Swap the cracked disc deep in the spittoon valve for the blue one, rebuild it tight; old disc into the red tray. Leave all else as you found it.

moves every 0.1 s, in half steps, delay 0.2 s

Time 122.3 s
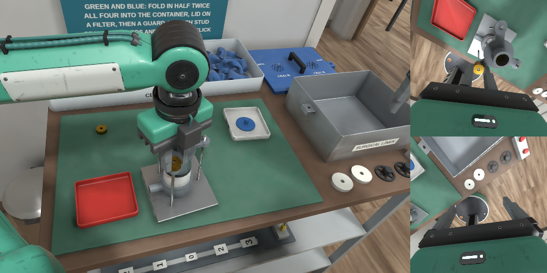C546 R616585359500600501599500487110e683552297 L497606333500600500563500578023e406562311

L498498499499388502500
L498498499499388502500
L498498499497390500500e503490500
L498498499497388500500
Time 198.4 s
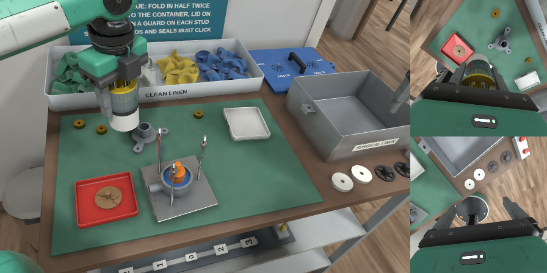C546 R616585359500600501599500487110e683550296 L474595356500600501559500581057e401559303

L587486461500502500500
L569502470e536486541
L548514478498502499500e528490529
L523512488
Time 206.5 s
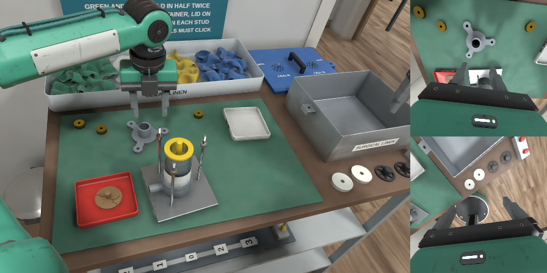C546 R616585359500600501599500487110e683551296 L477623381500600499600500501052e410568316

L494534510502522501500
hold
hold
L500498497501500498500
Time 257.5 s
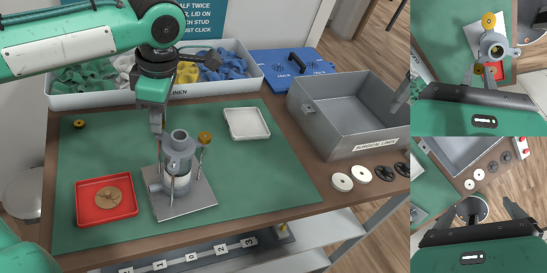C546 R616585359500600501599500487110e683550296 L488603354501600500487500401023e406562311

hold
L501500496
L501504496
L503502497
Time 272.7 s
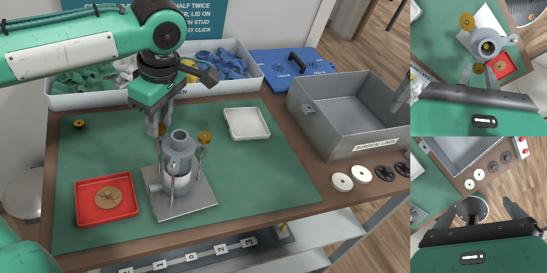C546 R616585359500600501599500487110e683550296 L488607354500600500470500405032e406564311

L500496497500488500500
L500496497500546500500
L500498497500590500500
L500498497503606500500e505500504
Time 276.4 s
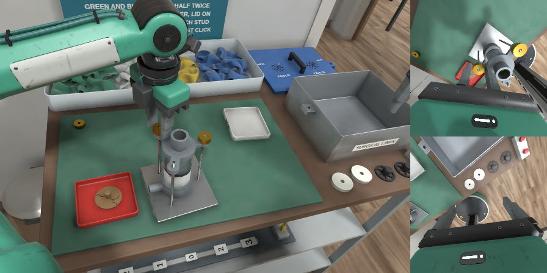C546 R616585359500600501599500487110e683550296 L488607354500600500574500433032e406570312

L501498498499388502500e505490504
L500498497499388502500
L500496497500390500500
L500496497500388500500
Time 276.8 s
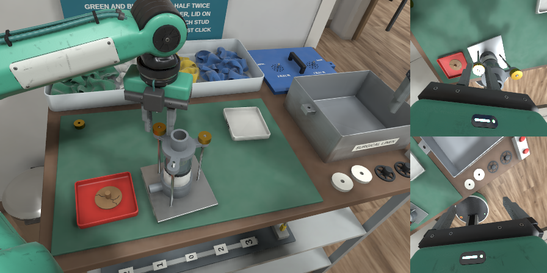C546 R616585359500600501599500487110e683550296 L488607354500600500600500507032e406569312

L500498497499386502500
L501498498499390502500e500492503
L500498500500390500500
L500498497500388500500
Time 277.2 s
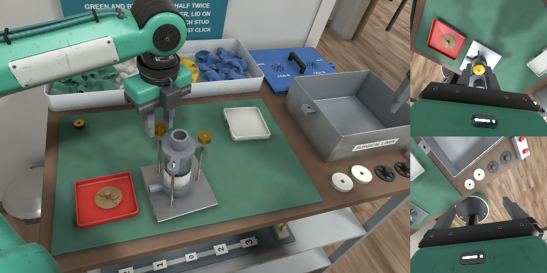C546 R616585359500600501599500487110e683550296 L488607354500600500561500579032e406568312

L500500497497388500500
L501498498497390500500e503490503
L501498498500390500500
L500496497500390500500
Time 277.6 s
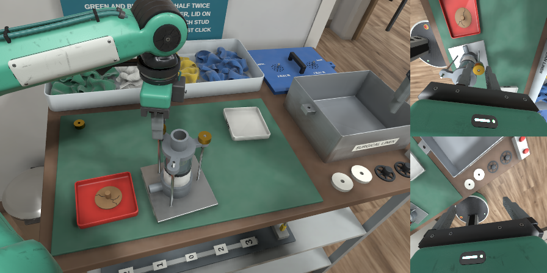C546 R616585359500600501599500487110e683550296 L488607354500600499480500598032e406567312

L500496497500388500500
L500498497499390502500
L501498498497388500500e503492503
L501498498498388499500
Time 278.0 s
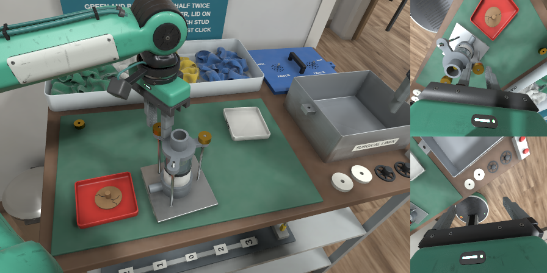C546 R616585359500600501599500487110e683550296 L488607354500600500414500551032e406566312

L500496497500390500500
L501498496500390500500
L500498497500388500500e500494500
L501498498497388500500
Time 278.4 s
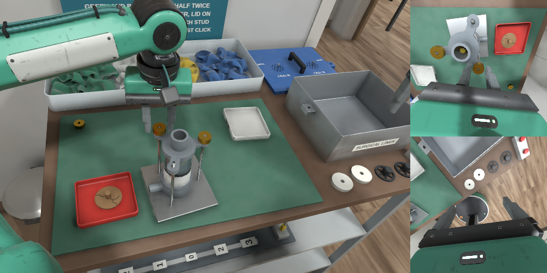C546 R616585359500600501599500487110e683550296 L488607354500600500405500469032e406565311

L501498498497390500500
L501498498500390500500e500494500
L500498497500396500481
L500498497500436500500
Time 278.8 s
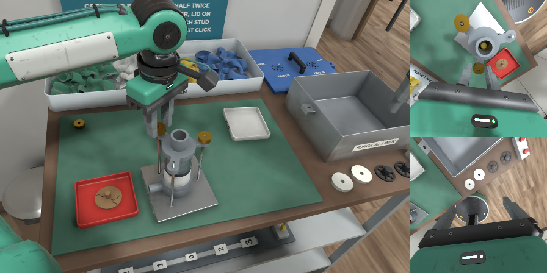C546 R616585359500600501599500487110e683550296 L488607354500600499459499409032e406564311

L500498497500486500500
L501498498500544500500
L501498498502590501500e502502504
L501498498503610500500
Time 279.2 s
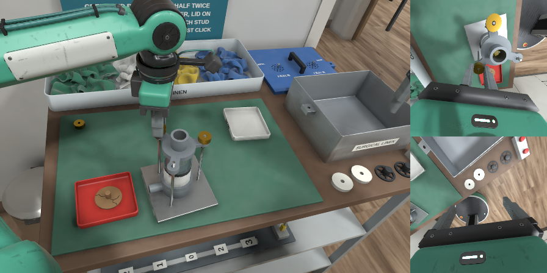C546 R616585359500600501599500487110e683550296 L488607354500600500483500401023e406564311

L500498497501612498500
L500498497501610498500e503502503
L500498497501610498500
L500498497501610498500
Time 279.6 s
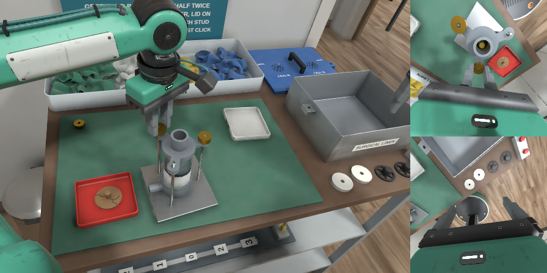C546 R616585359500600501599500487110e683550296 L488607354500600499415499447023e406564311

L500500497501612498500
L500500497501612498500e503502503
L500500497501610498500
L500500497501612498500
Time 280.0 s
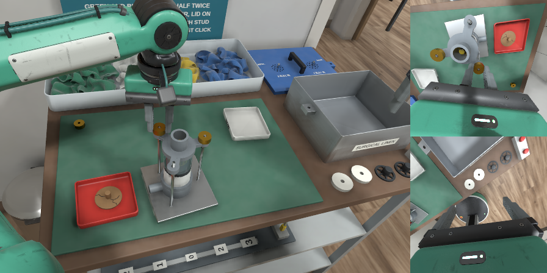C546 R616585359500600501599500487110e683550296 L488607354499600499402500518023e406565312

L500500497501612498500
L500500497501612498500e497502500
L498500499501612498500
L498500499501612498500
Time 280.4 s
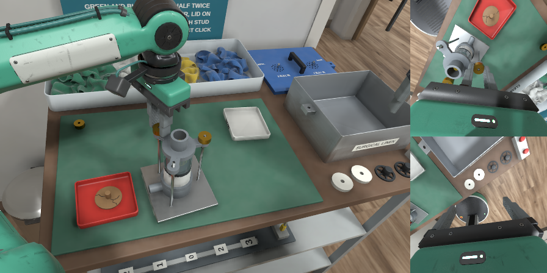C546 R616585359500600501599500487110e683550296 L488607354499600499448500585023e406567312

L498500499503610500500
L498500499503612500500e502504501
L498500499503612500500
L498500499503610500500
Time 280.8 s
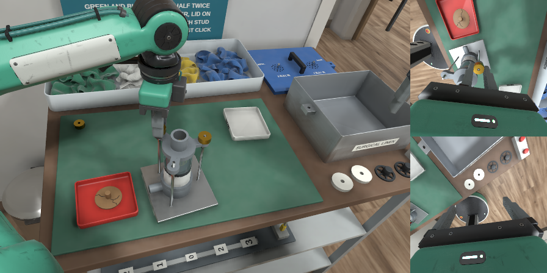C546 R616585359500600501599500487110e683550296 L488607354500600500540501592023e406568312

L498500499503610500500e502502501
L498500499501610498500
L498500499501610498500
L498500499501612498500
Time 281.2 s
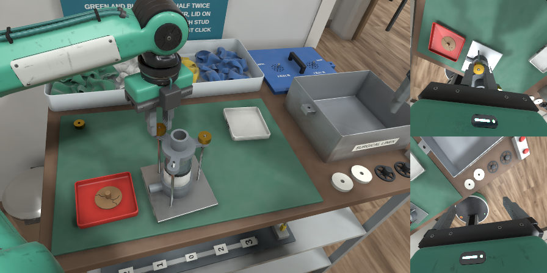C546 R616585359500600501599500487110e683550296 L488607354499600500591501541023e406568312

L498500499503614497500e498504499
L500502500503612497500
L500502500501602498500
L500502500501566498500
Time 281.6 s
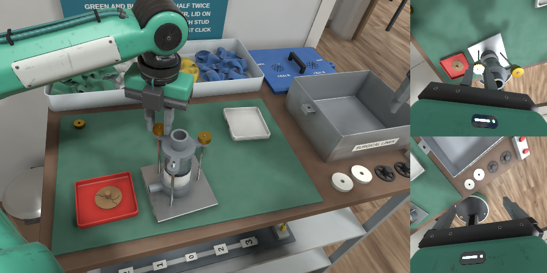C546 R616584359500600501599500487110e683549296 L488607354500600500587500450023e406570312

hold
hold
hold
L500498497500500500500
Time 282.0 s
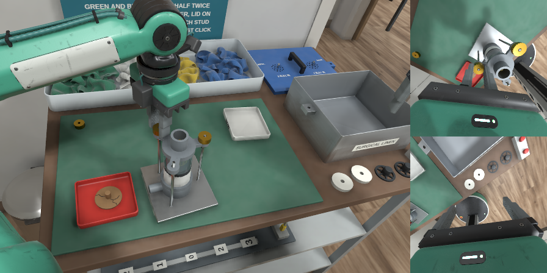C546 R616585359500600501599500487110e683549296 L488607354500600500568500427023e406570312

hold
hold
hold
L501500498500498500510
L500500500500490500509
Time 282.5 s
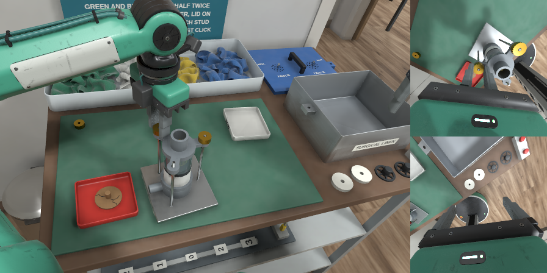C546 R616585359500600501599500487110e683549296 L488607354500600500568500427023e406570312

L500500500500450500500
L500500497500408500500
L501498496500392500500
L500498497500388500500e503494503
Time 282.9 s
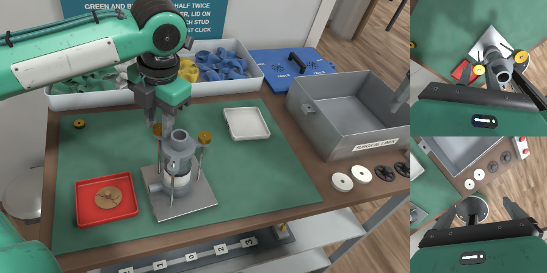C546 R616585359500600501599500487110e683549296 L488607354500600500590500456032e406571312

L501498498499386502500
L501498498497388500500
Re496502502 L501498498498388499500e502496501
L500498497500388500500
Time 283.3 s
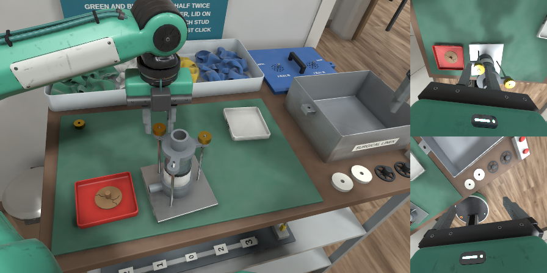C546 R616585359500600501599500487110e683549296 L488607354500600500592500539032e406570312

L500496497499388502500
L501496496499388502500
L501498496499388502500e503490503
L501498498500386500500
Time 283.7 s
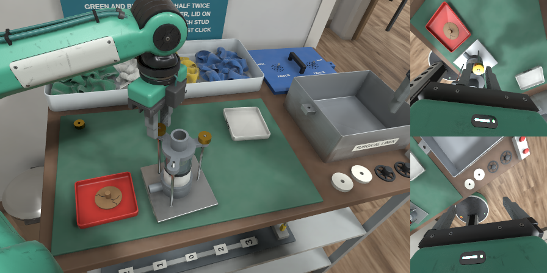C546 R616585359500600501599500487110e683549296 L488607354500600500531500595032e406569312

L500498500500386500500
L500498497498388499500
L500498497498388499500
L500498497499388502500e505490504
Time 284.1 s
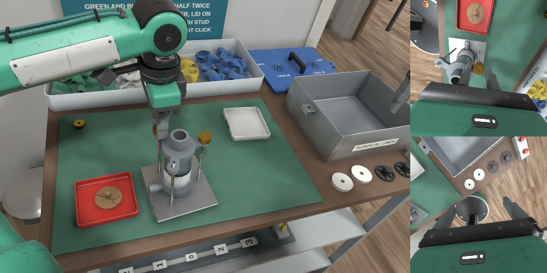C546 R616585359500600501599500487110e683549296 L488607354500600500439500579032e406568312

L501498498499388502500
L503498497500386500500
L500500497498386499500
L500498497498386499500
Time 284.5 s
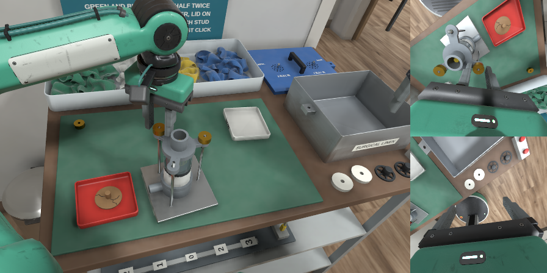C546 R616585359500600501599500487110e683549296 L488607354500600500401500517032e406567312

L501498498499388502500e503490503
L501498498499396502481
L501496498500436500500
L500496497501486498500
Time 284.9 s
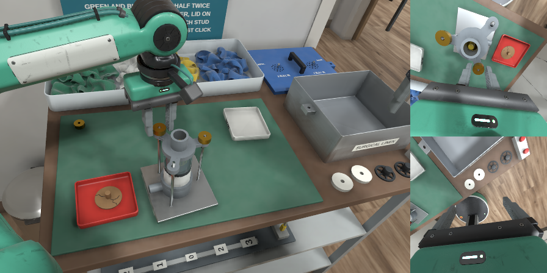C546 R616585359500600501599500487110e683549296 L488607354500600499421499438024e406566312

L500496497501544498500
L500498497500586500500
L500498497503604500500e503502505
Re498500506 L500498497503608500500
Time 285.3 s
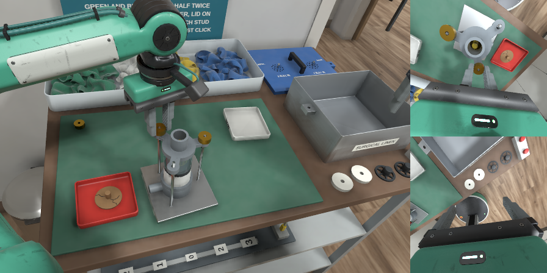C546 R616585359500600501599500487110e683549296 L488607354500600499409500459023e406567312

L500498497501606498500e505502504
L500498497500608500500
L500498497501608498500
L500498497501608498500
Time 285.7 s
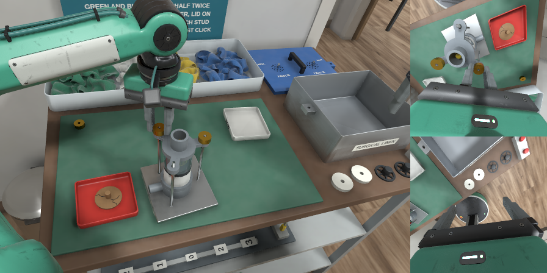C546 R616585359500600501599500487110e683549296 L488607354500600500408500538023e406567312

L500498497501608498500e503500503
L500498497503608500500
L500498497503608500500
L500498497502602501500
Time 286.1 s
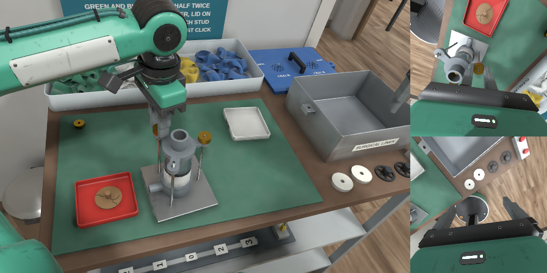C546 R616585359500600501599500487110e683549296 L488607354500600500465500594023e406568312

L500498497502584501500
L500498497500558500500e503496503
L500498497500548500500
L500498497501546498500
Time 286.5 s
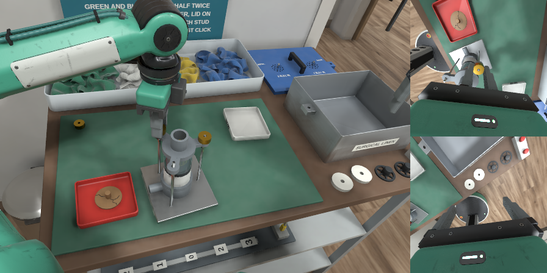C546 R616585359500600501599500487110e683549296 L488607354500600500527500596023e406569312

L500498497501546498500
L500498497503544500500
L500500497502544501500
L500500497500546500500
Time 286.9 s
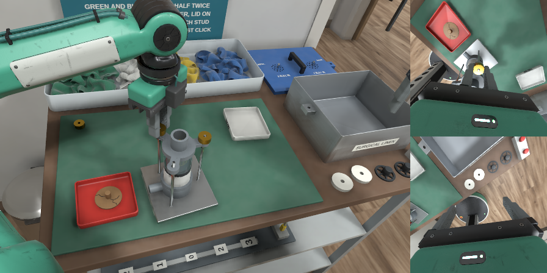C546 R616585359500600501599500487110e683549296 L488607354500600500558500582023e406569312

L500500497501546498500
L500500497501544498500
L500500497501546498500e500498500
L500500497500546500500
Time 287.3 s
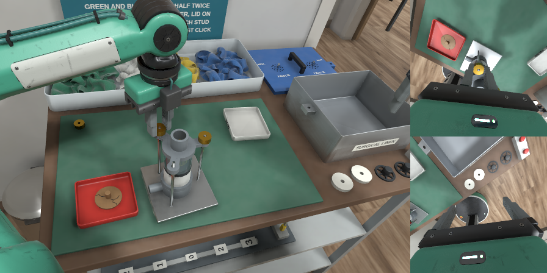C546 R616585359500600501599500487110e683549296 L488607354500600500584500554024e406570312

L500500497502546501500
L500500497502544501500
L501498498500482500500
L501498498498466499500
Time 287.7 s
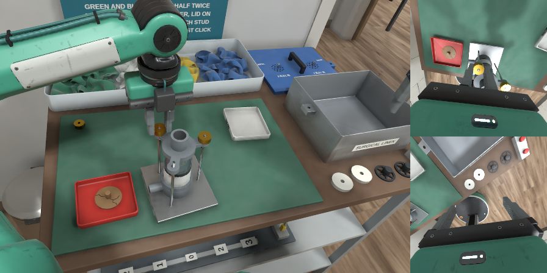C546 R616585359500600501599500487110e683549296 L488607354500600500596500528023e406570312

hold
hold
hold
L501498498500496500512
hold
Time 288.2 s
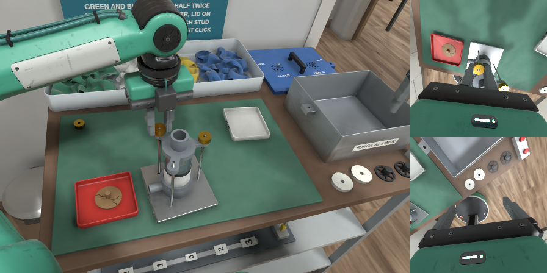C546 R616585359500600501599500487110e683549296 L488607354500600500591500541023e406570312

hold
L500498497
L494488500501494498500
L489472504501484498500
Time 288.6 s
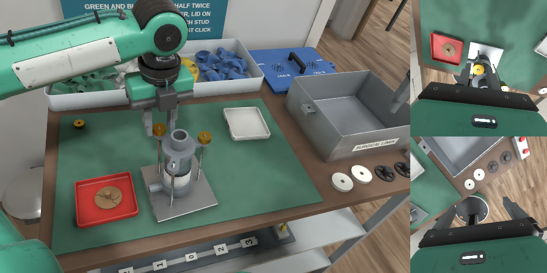C546 R616585359500600501599500487110e683549296 L488607354500600499591500542035e407570313

L475470513500468500500
L458488524500448500500
L440512536500430500500e481498473
L426532542500414500500
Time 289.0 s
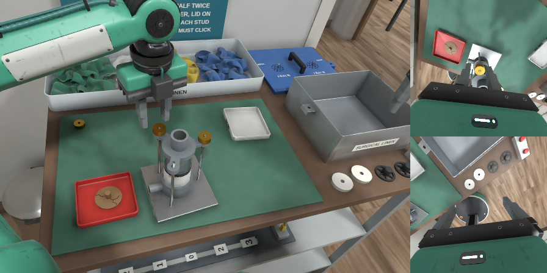C546 R616585359500600501599500487110e683549296 L483603357501600500578499563035e404569310

L423542547500406500500
L423548547498404499500
R501498498 L423550547500402500500
L423552547499402502500
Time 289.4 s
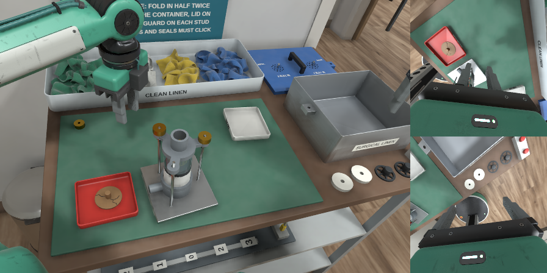C546 R616585359500600501599500487110e683549296 L466612368501600500519500598035e399571303

L423554547499400502500e494510489
L424554545500402500500e497504495
L424554545500402500500
L424554545500402500500
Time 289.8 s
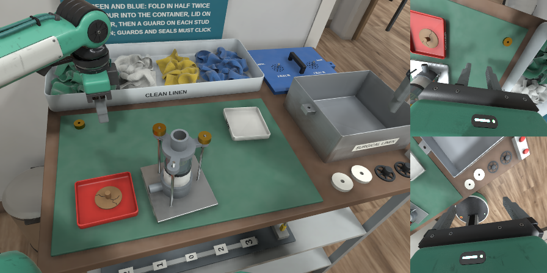C546 R616585359500600501599500487110e683549296 L449625379501600500447501585035e398573300

L432552542500410500500
L447542534500428500500
L466526521502452501500
L486508507502478501500
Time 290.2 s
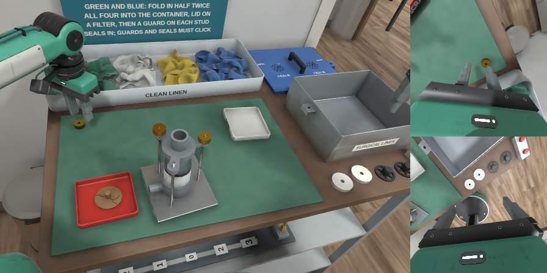C546 R616585359500600501599500487110e683549296 L433637389501600500405501530035e398577301

hold
hold
hold
hold
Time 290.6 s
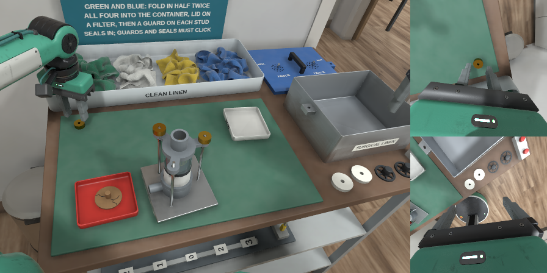C546 R616585359500600501599500487110e683549296 L432638389501600501403500525035e399577301

hold
L503496500
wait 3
L503516497e503514505
L504532498e505520507
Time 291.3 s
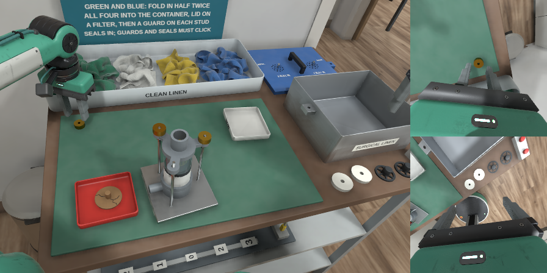C546 R616585359500600501599500487110e683549296 L432637389501600501403500525035e399577301

L503532500
L501524498
L501512496
hold
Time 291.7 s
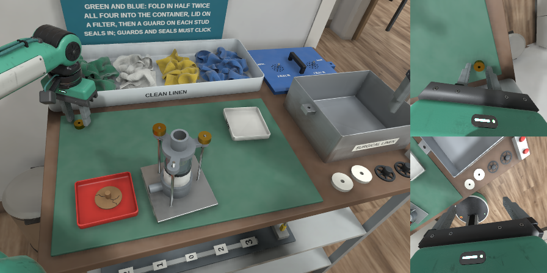C546 R616585359500600501599500487110e683550296 L433644390501600500403500525035e399580301

hold
L501498498499500502465
hold
hold
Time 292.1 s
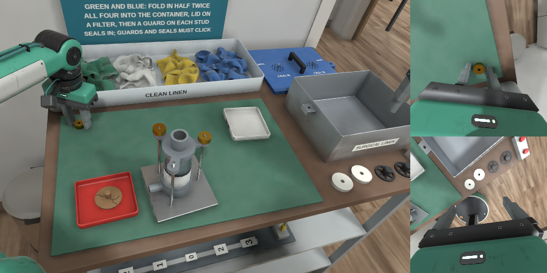C546 R616585359500600501599500487110e683550296 L433645389500600500403500525027e399581302

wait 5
L500496497
hold
hold
L501498498
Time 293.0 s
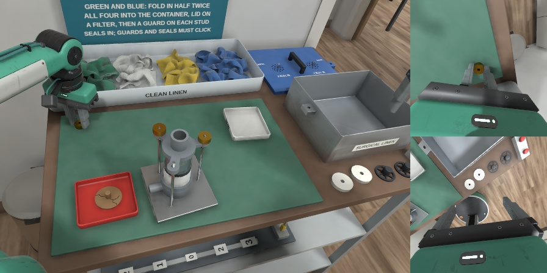C546 R616585359500600501599500487110e683550296 L433645389500600500403500525023e399581302

hold
L503494497
L509474489500492500500
L521452479500482500500
L540438463500472500500
L555432452500462500500
